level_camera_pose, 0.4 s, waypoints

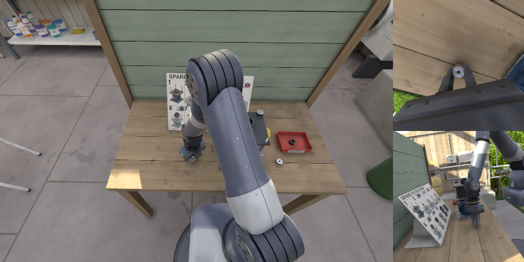R -16 770 395, 0 100 0, 81 1 59, 25. Base. Camera 799, 0 81 59, 100 0 0
R496693349500600500581501559025 B500500500

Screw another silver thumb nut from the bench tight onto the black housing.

R499670351500600500545500589000
